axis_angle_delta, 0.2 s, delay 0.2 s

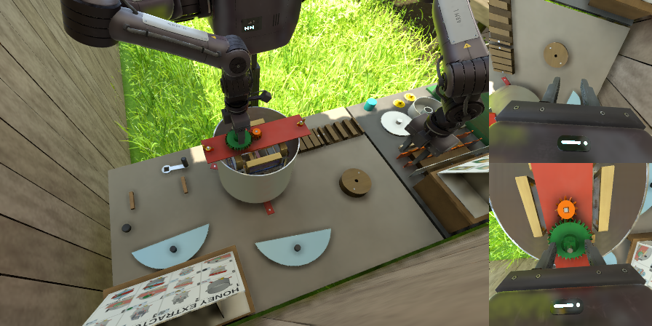R 346 -148 306, 0 0 -100, 100 -1 0, 54. L 604 315 324, -1 0 -100, 99 16 0, 39. Base. Camera 841 -281 945, -50 15 -85, 31 95 -1

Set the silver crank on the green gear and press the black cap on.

right position: 0.6 -1.3 6.5; rotation: -0.30 -0.89 -0.34 0.1
left position: -0.1 0.0 0.0; rotation: 0.93 -0.38 -0.01 0.1
base: 0.0 0.0 0.0
